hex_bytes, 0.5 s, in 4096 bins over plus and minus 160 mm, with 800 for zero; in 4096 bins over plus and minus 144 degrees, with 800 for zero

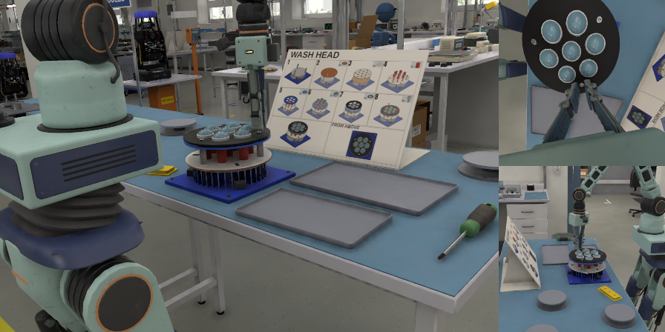R 7 226 1067, 0 100 0, 26 0 97, 15. Base. Camera 371, -2 30 95, 100 6 0

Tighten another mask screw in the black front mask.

7FF80184E800800807E3B800800800
